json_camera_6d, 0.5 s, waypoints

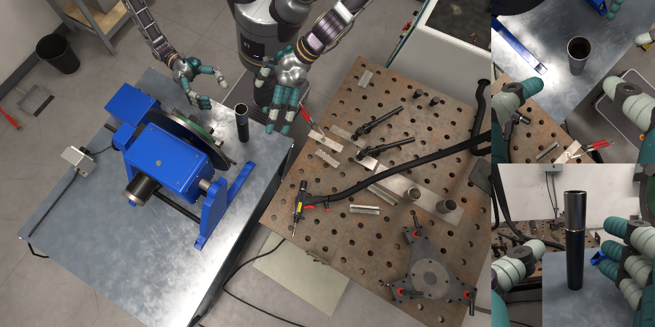R -141 -319 1339, 74 63 -23, -67 71 -21, 84, tips 0 -57 232, 37 55 235, 0 55 235, -37 55 235. L 71 -264 1150, -50 39 78, -22 -92 32, 89, tips 0 60 231, 37 -164 206, 0 -57 234, -37 -164 207. Camera 2332, -4 -32 -95
{"right": {"position": [-0.141, -0.319, 1.339], "rotation": [-0.031, -0.312, -0.950, -0.668, 0.713, -0.213], "gripper": 0.084, "thumb": [0.000, -0.057, 0.232], "index": [0.037, 0.055, 0.235], "middle": [0.000, 0.055, 0.235], "ring": [-0.037, 0.055, 0.235]}, "left": {"position": [0.071, -0.264, 1.150], "rotation": [-0.838, 0.013, -0.545, -0.221, -0.922, 0.319], "gripper": 0.089, "thumb": [0.000, 0.060, 0.231], "index": [0.037, -0.164, 0.206], "middle": [0.000, -0.057, 0.234], "ring": [-0.037, -0.164, 0.207]}}

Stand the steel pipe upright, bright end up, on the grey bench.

{"done": true}
